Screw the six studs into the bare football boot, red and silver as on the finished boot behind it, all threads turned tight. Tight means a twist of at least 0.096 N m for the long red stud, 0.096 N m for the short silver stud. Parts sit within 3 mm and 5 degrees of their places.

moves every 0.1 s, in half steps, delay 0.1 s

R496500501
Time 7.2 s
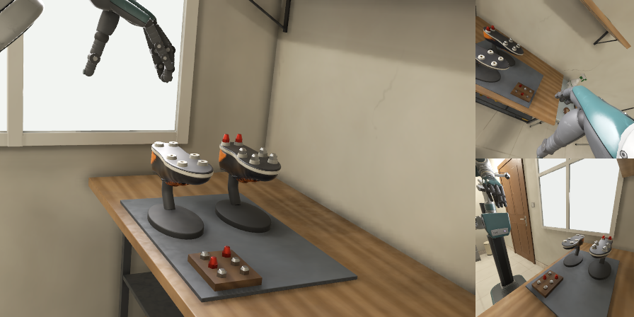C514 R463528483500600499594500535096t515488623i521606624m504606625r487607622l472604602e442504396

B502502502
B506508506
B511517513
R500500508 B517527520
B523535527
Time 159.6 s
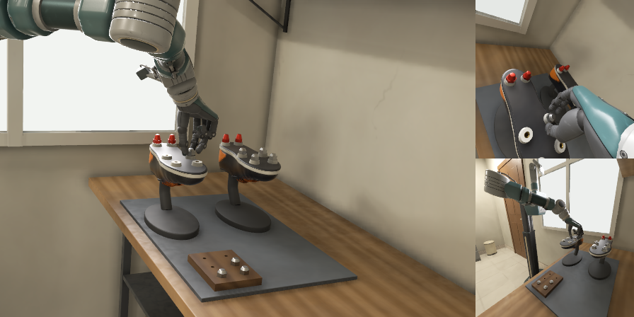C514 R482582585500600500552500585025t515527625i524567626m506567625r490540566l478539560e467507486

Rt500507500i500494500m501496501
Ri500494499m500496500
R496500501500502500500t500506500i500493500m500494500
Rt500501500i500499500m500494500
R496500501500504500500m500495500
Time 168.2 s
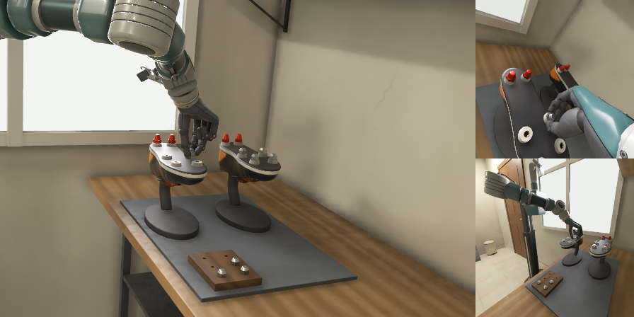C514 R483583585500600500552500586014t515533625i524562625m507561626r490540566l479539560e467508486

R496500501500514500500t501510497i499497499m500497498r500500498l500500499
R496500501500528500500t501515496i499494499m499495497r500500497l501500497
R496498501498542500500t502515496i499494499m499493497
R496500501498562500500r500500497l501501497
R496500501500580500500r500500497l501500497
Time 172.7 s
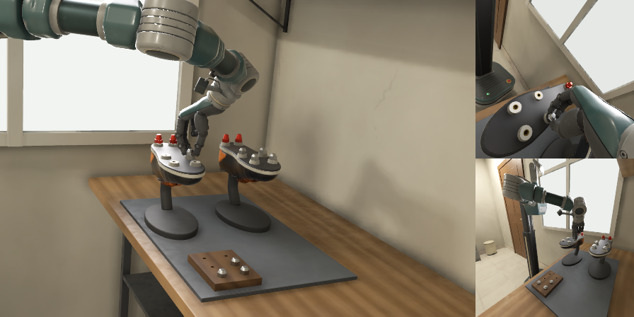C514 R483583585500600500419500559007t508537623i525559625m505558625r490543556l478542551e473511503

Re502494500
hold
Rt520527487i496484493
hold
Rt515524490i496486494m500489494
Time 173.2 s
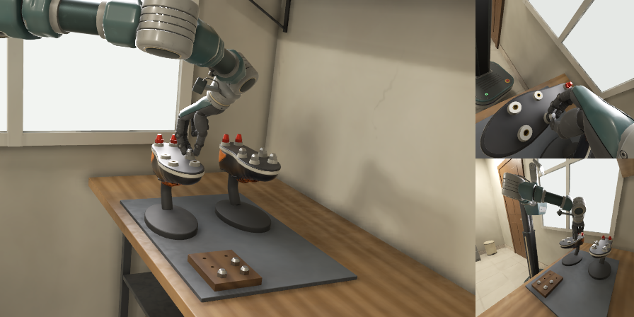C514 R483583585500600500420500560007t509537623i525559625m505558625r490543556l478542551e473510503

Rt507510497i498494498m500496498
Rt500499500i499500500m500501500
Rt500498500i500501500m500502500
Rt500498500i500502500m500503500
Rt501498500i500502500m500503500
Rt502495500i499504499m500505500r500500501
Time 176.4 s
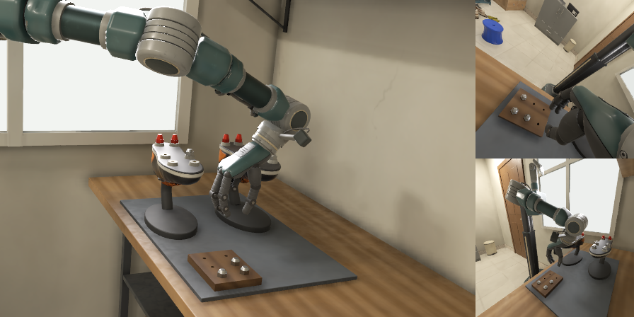C514 R512602534499600500411500454030t515524624i524570625m506569626r490540566l478539559e474517507

R512564465500468498500
R501542482500482498500
R493526495
R492512502500498500500
hold
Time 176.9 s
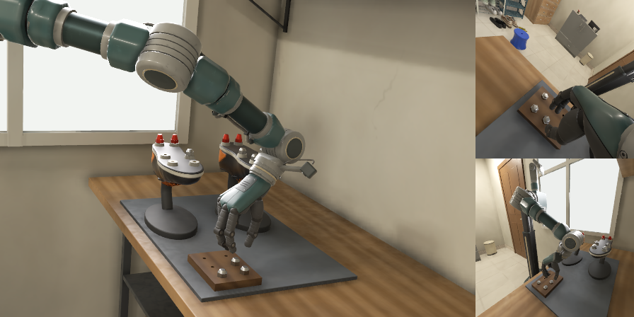C514 R514615528500600500422500437030t515524624i524570625m506569626r490540566l478539559e474524511

hold
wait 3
R494508499
R492520500
R492530502
R496530501
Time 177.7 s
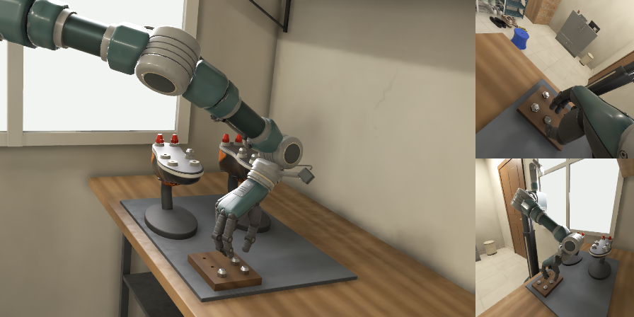C514 R514618528500600500422500437030t515524624i524570625m506569626r490540566l478539559e474525512

R496524499
R496514501
hold
R498500500
hold
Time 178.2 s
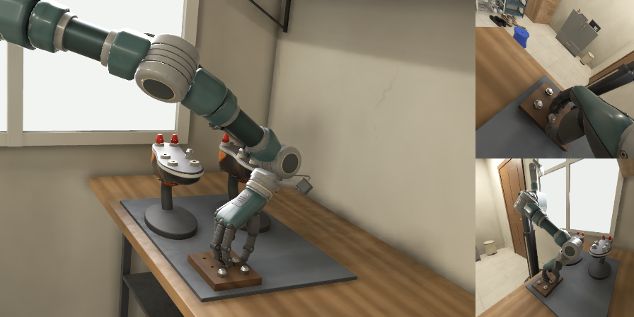C514 R514623528500600500422500437030t515524624i524570625m506569625r490540566l478539559e474529515

hold
Rt500505500i500495500m500495500
hold
Ri500495500m500495500
Rt500504500i500494500m500495500
Rt500504500i500494500m500495500
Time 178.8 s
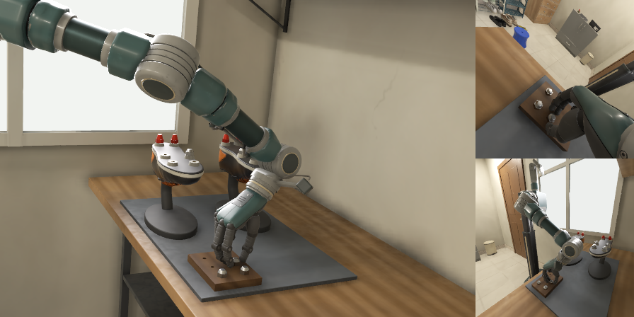C514 R514623528499600500422500437022t515528624i524566626m506565625r490540566l478539559e473529515

Ri500493500m500495500
Rt500504500i499493499m500495500
Rt500499500i499493499m500499500
Rt500501499i499497499m500499499
Rt501506499i499497499m500498499r500500499
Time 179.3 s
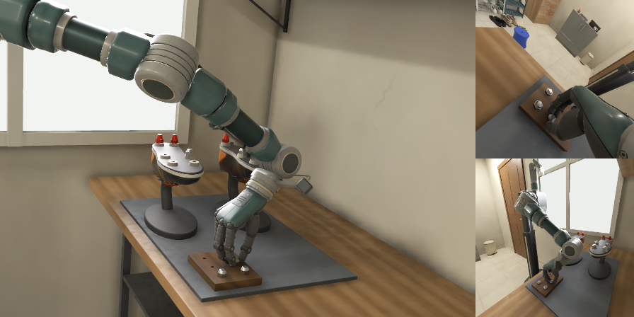C514 R514623528499600500422500437014t515531625i524560626m506559626r490540566l478539559e473529515

Rt501511497i499496498m500496498r500500497l501500497
hold
R496496501i499494498r500500497
R496484499t501508498m500496499r500500497l501501498
R496464499500490498500r500500497l501501498
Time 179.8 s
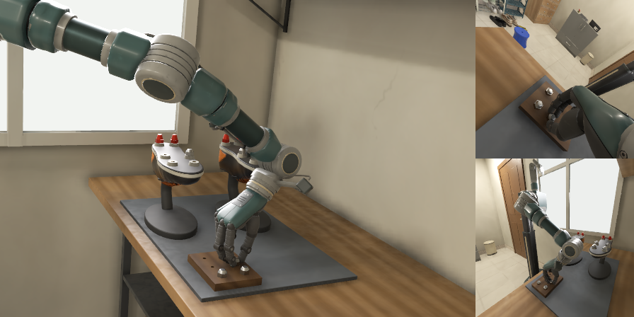C514 R514623529499600500422500437012t515533624i524560625m506559625r490540563l479539556e474529515

R494438501500476498500r500500497l500500498e505452473
R486422511500454500500r500500497l500500498
R474418523500428500500
R466422535500410500500i499495499r500501498l500501498
R462426538498402500500
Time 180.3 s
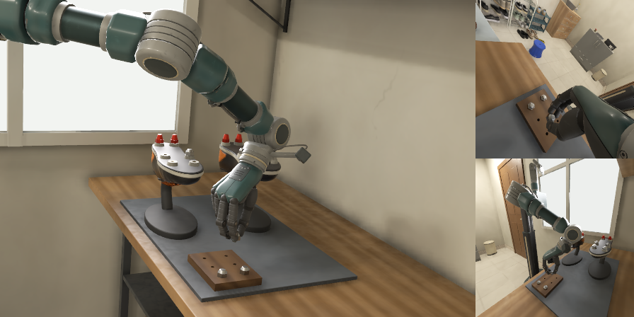C514 R511608531500600501447501415012t515532624i524560625m506558625r491540559l479540553e474516506

R462426538498402500500
R462426536498402500500r499501499l500501499
R462426536500404500500e483472456
R462428538500404500500e481474453
R461430540500404500500r500501499
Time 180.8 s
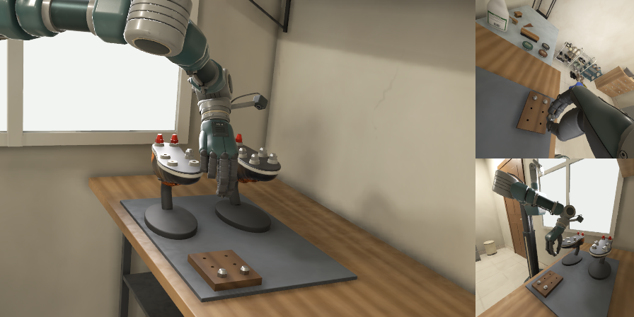C514 R503588540500600500532500405012t515532624i524560626m506558625r490541557l478542551e470507494

R459438541500402500500
R454450546500402500500
R449462551498402500500
R444474558498404500500
R440486560500404500500
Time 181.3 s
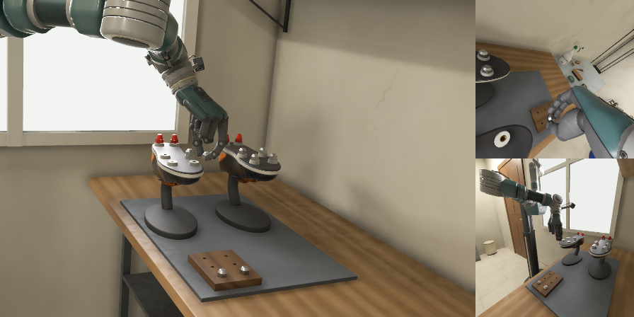C514 R492574552500600500594500465012t515532624i524560626m506558625r490542556l478542551e464505481

R437494563500402502500
R437496563500402502500
R437496563502404500500
R439498563502406500500
R445500555502416502500
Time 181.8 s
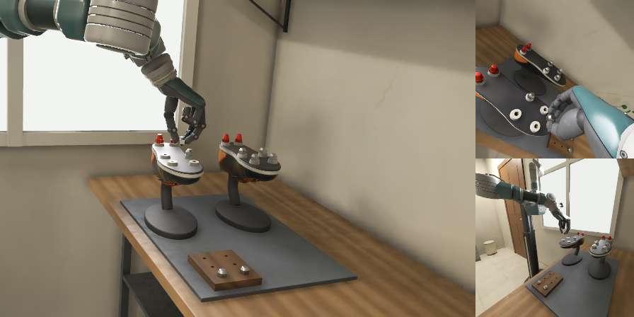C514 R477571568500600499587500550012t515532624i524560626m506558625r490542556l478542551e460508475

R460504544500434502500
R477508529500458502500
R494514513500482502500
R503514504
R500508500502500500500
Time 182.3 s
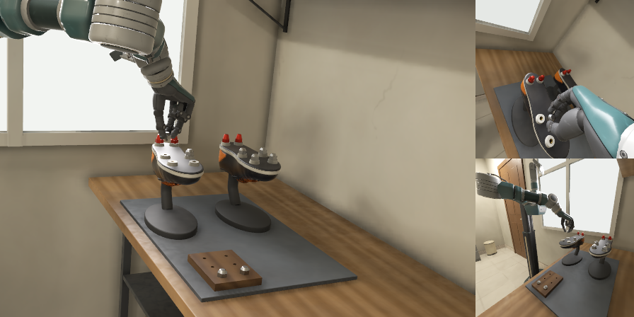C514 R469573578500600499551501586012t515532624i524560626m506558625r490542556l478542551e461508477

R498502500
hold
hold
hold
R493510503
R489522508
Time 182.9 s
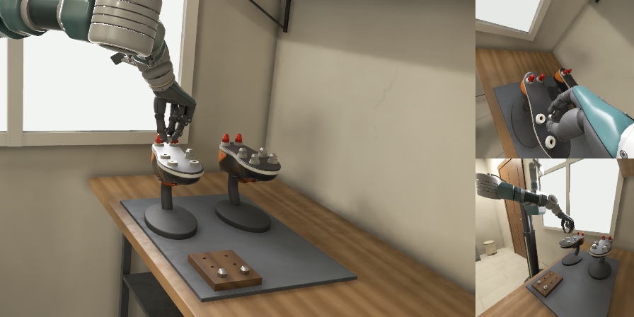C514 R469574578500600500551500586012t515532624i524560626m506558625r490542556l478542551e461508477

R489532508
R491534508
R493526503
R494514501
R494506499
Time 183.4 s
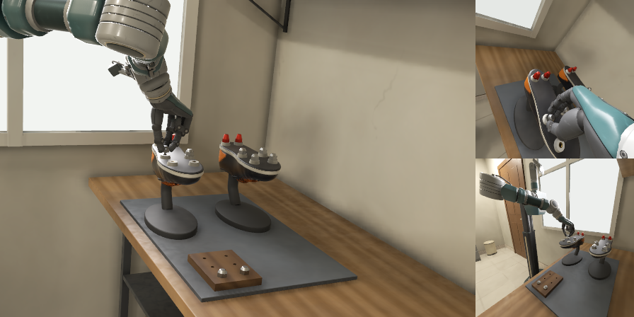C514 R468581580500600500551500586012t515532624i524560626m506559626r490542556l478542551e464509480

hold
hold
R494502499498512502500
R494502499498528502500
R494504499498550500500
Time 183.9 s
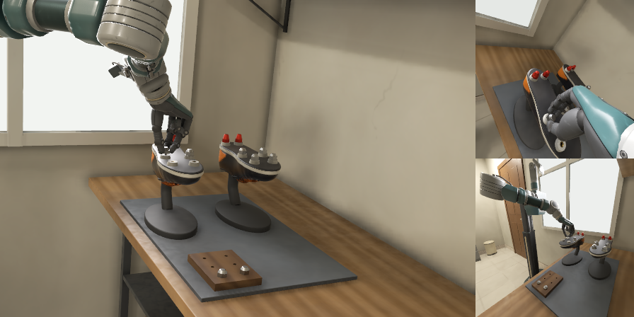C514 R468582580500600500559500581012t514533624i524560626m506559626r490542556l478542551e465509482

R494504499500568500500
R494504499500588500500
R494504499498602500500e540498604
R494504501498610500500
R496502501498610500500
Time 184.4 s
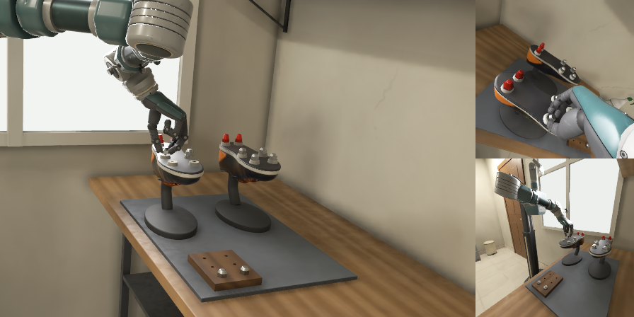C514 R468582580500600500597500525012t514533624i524560626m506559626r490542556l478542551e471509497

R496502499498610500500e518512606
R496504499498610500500
R494504499498610500500
R496502499498610500500
R496502499498610500500
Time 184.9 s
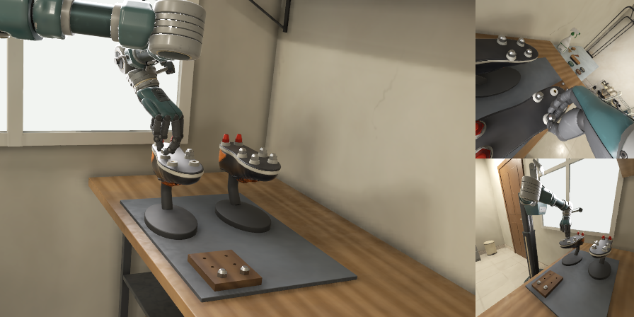C514 R468582580500600501574501433012t514533624i524560626m506559626r490542556l478542551e476512522

R496502499498612500500
R496502499500612502500
R495502497500610502500
R495502497500610502500
R496502499500610500500e505438493
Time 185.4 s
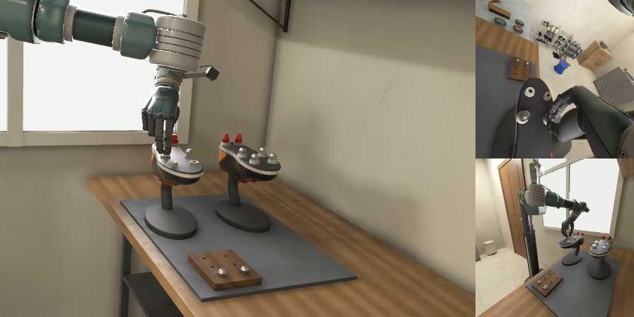C514 R468582580500600501485501401012t514532624i524559626m506558625r490542556l478542551e475519528

R496502499500610500500
R498498498500614500500
R497500496501614504500t503509498r500501499
R497500496500610502500
R497498496500610502500
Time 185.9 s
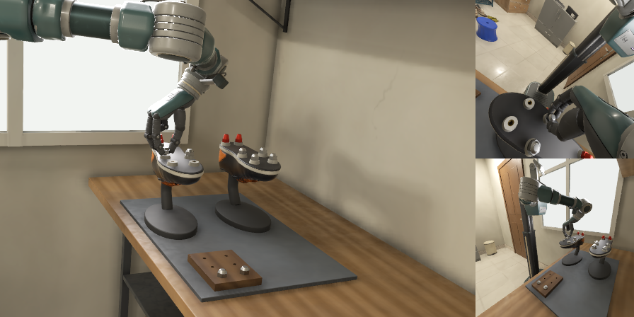C514 R468582580500600500409500458011t514532624i524559626m506557625r490542556l478542551e476513520

R497498496502610500500
R497498496502610500500
R495498497502610502500
R495498497500612502500
R495498497500608502500t505509498i500496499
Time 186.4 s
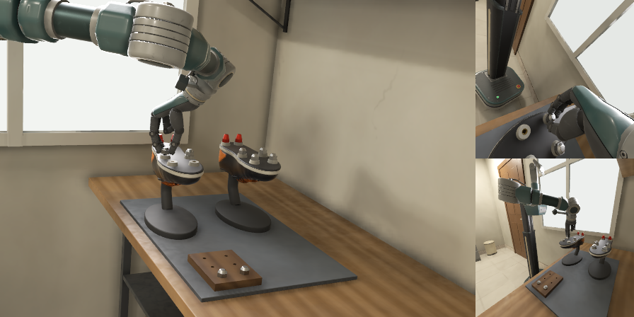C514 R468582580501600500414501552011t513532624i524559626m506558625r490543556l478542551e472514498

R495498497502596502500
R493498497502580502500
R493498497502556500500
R492498500500536500500
R492498500500518500500
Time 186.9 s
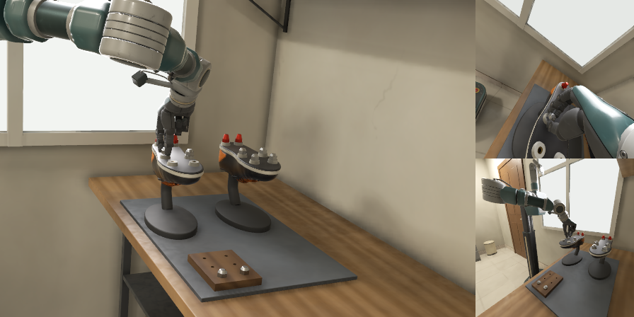C514 R469582580501600500468500595011t514533624i525560626m506559626r490543556l478542551e464513481

hold
hold
R492498500500498500500t504506498i499496498
R493498497500492500500t501502500i500499500m500499500
R493498497500480500500t500499500i500501500m500501500
R494498499498466500500t500499500i500501500m500502500
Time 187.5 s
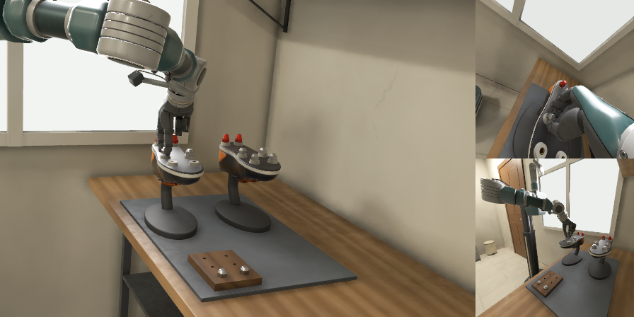C514 R468582580501600500471500596012t514532624i525560626m506559626r490543556l478542551e464513480

R494500499498442500500t500498500i500502500m500502500
R496500499500420500500t500497500i500502500m500502500
R496500501500400500500t500494500i500506500m500506500r500499501l500499501
R496498501500390500500t501496500i499505499m500508499r500499502l500500503
R496498501500386500500r500498506l500499504e531506596
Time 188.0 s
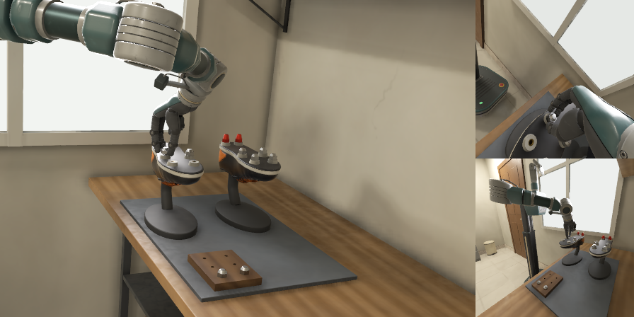C514 R468582580501600500423501564020t514529624i525564626m506563626r490543556l478542551e469515491

R496498501500386500500m500502500r500499504l501497504
R496498501498384498500m500499500l501498504
R498500500498384498500r500500502l501499504e514498593
R498498500500386498500i500499500
R498498500500386498500r500500502
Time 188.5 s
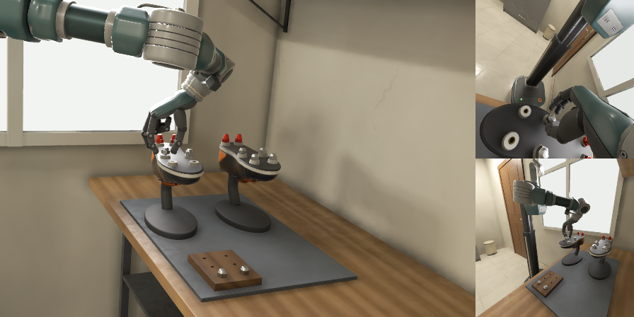C514 R468582580499600501406500467027t515526624i524568625m506568625r490541561l479539557e475516516

R498498500500384498500r500500502l500500501e502466565
R498500500499384496500r500500502e498436562
R500498500499386496500r500500502e495428548
R500498498500386498500r500500502
R500498498500386500500
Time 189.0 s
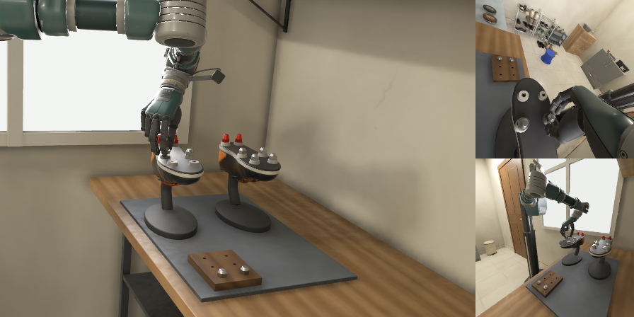C514 R468582580500600501481501402026t515526624i524567625m506568625r490541565l479539559e475505532

R498498498500386500500e498478492
R498498500500386500500
R496498503500386500500
R496500501500386498500
R496498501500386498500e501498418
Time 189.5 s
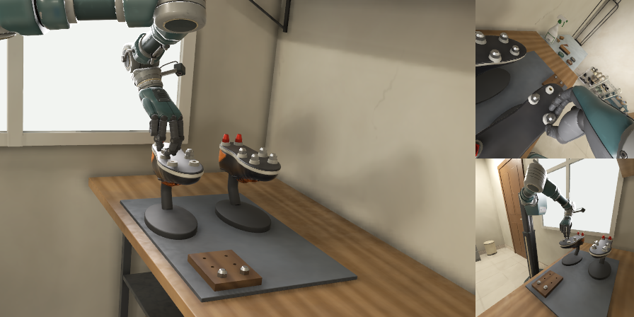C514 R468582580499600500575501434026t515526624i524567625m506568625r490541566l479539559e475499528

R496498501500386500500e496518393
R496500501500386500500e487540368
R496500499502384500500
R498498498502388500500e459536359
R498496500502398500500
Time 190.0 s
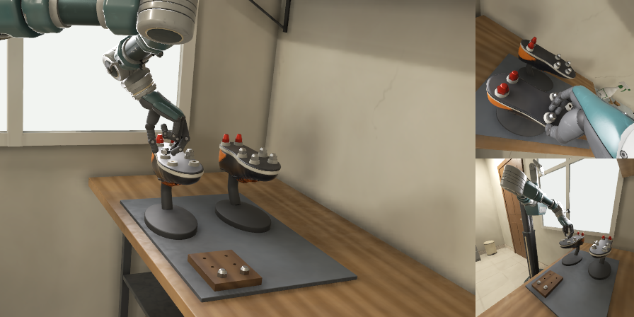C514 R468582580499600499595502531026t515526624i524567625m506568625r490541566l479539559e472504500

R500498500502414500500
R500498502504438499500e470520441
R502498502504460499500
R500500500502478500500
hold
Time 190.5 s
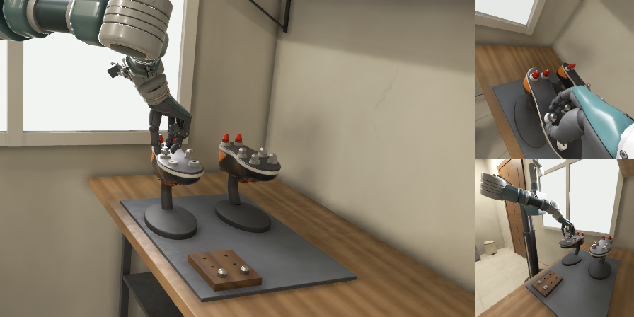C514 R468582580500600499554500584026t515526624i524567625m506568625r490541566l479539559e464509481

hold
hold
Rt500505500i500495500m500495500
hold
R498500500500502500500t500505500i500495500m500495500
Rt500505500i500495500m500495500
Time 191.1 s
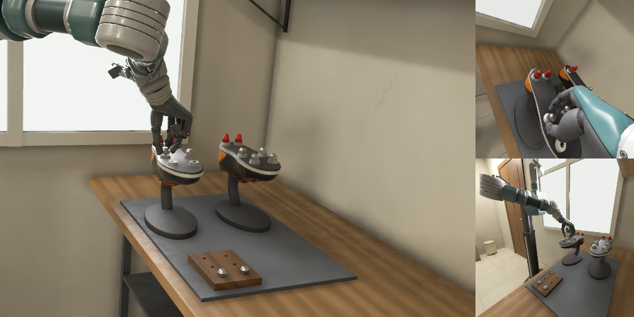C514 R468582580500600500551500586019t515530624i524563625m506564625r490541566l479539559e464509480

R498498500500506500500t500505500i500495500m500495500
R498498500500510500500t500499500i500499500m500498500
R498500500498520500500t500505498i499498499m500498499
R498500500500532500500t501511496i499496498m500496497r500500497l500500498
R498500500500552500500t502515496i499494498m500495497l501500497
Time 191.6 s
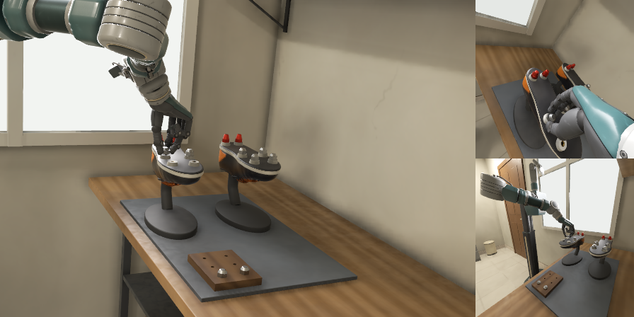C514 R468582580500600500558501581014t515531625i524560626m506561626r490541566l479539559e464509481

R498498500500572500500i499494498r500500497
R498498502498590500500t502513496m500495498r500500497l501501497
R498500502498602500500m500494498
R500500502498606498500r500500497l500500498
R500498500498608498500r500500497l500500498
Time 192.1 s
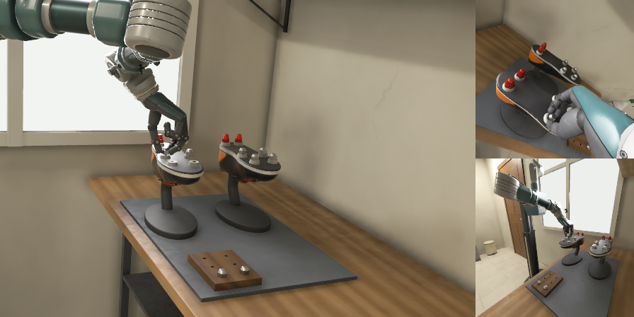C514 R468582580499600500596501527012t515533624i524560625m506560625r490541561l479540555e472509499

R498498500500608500500e515510599
R498500498500608500500m500495498r500501497l500501498
R498500498498608500500
R500500498498610500500
R500498498498610500500m499495498r499501499l500501499
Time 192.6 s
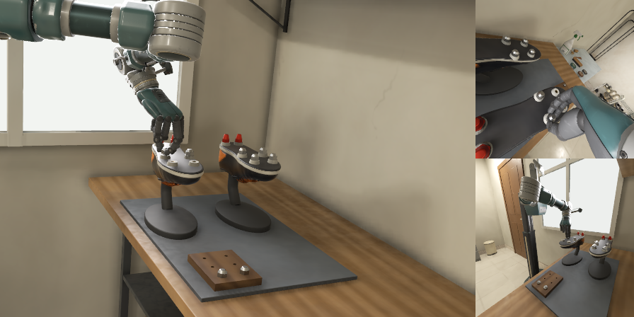C514 R468582580500600501577501437012t515532624i524559625m507560625r491541557l479540552e476513523

R500498498500608502500
R500498498500608502500
R497498496500608500500
R497498496500610500500
R498498498500610502500e505434493
